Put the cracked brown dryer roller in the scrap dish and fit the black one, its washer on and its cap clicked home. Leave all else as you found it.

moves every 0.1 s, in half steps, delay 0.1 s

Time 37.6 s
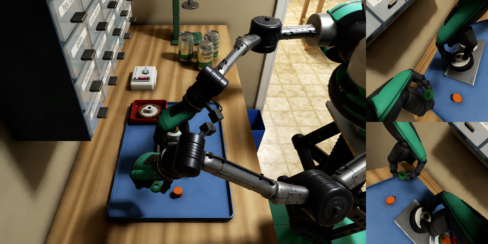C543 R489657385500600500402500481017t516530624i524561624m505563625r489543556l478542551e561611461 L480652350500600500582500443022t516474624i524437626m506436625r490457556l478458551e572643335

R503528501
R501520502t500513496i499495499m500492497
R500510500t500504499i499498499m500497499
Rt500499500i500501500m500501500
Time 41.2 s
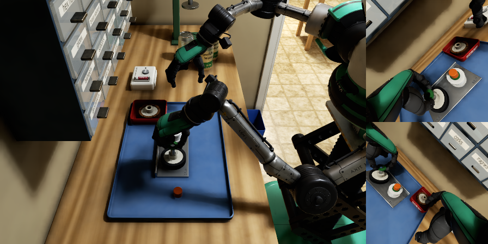C543 R499641444500600499402499480075t515502624i524591625m506592625r490540566l479539560e574606517 L489654385500600500598500478022t515474624i524437626m506435625r490457556l478458551e574654348

hold
L503504501
L503508501
R502500499 L500512500
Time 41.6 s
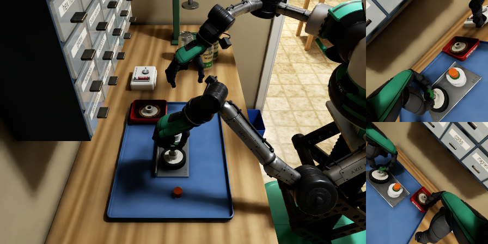C543 R499641444500600500402500481075t515502624i524591625m506592625r490540566l479539560e574606517 L489655385500600500598500478022t515474624i524437626m506435625r490457556l478458551e574655348

L499512498
L502514499
L500514500
L500518500
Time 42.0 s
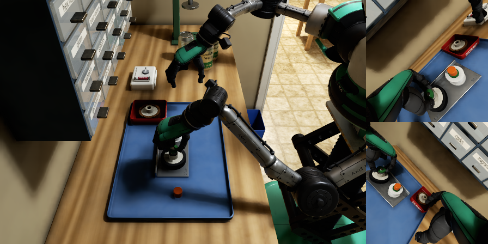C543 R500641444500600500402500481075t515502624i524591625m506592625r490540566l479539560e574606517 L489658385500600500598500478022t515473624i524437626m506435625r490457556l478458551e575656347

L502518499t501491498i499506498m500503499
L502512499t500497500i500502500m500501500
Lt500501500i500499500m500499500
Lt500501500i500499500m500499500
